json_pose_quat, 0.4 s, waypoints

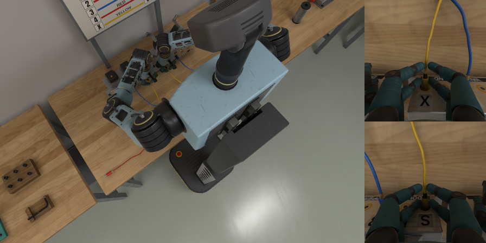R 473 -57 61, 4 0 -100, 0 100 0, 6, tips 18 -13 129, 19 9 128, -19 14 130, -19 -14 130. L 467 67 62, 1 0 -100, -2 100 0, 4, tips 19 12 129, 19 -8 128, -19 -14 130, -19 14 130. Base. Camera -114 265 1147, 25 -18 -95, -60 -80 -1
{"right": {"position": [0.473, -0.057, 0.061], "rotation": [0.018, 0.001, 1.000, 0.000], "gripper": 0.006, "thumb": [0.018, -0.013, 0.129], "index": [0.019, 0.009, 0.128], "middle": [-0.019, 0.014, 0.130], "ring": [-0.019, -0.014, 0.130]}, "left": {"position": [0.467, 0.067, 0.062], "rotation": [0.006, -0.012, 1.000, -0.001], "gripper": 0.004, "thumb": [0.019, 0.012, 0.129], "index": [0.019, -0.008, 0.128], "middle": [-0.019, -0.014, 0.130], "ring": [-0.019, 0.014, 0.130]}, "base": [0.000, 0.000, 0.000]}

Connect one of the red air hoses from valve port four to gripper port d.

{"right": {"position": [0.467, -0.061, 0.074], "rotation": [0.010, 0.027, 1.000, -0.001], "gripper": 0.026, "thumb": [0.018, -0.021, 0.131], "index": [0.019, 0.021, 0.131], "middle": [-0.019, 0.021, 0.131], "ring": [-0.019, -0.021, 0.131]}, "left": {"position": [0.461, 0.070, 0.074], "rotation": [0.004, -0.033, 0.999, 0.000], "gripper": 0.026, "thumb": [0.019, 0.021, 0.131], "index": [0.019, -0.022, 0.131], "middle": [-0.019, -0.022, 0.131], "ring": [-0.019, 0.021, 0.131]}}
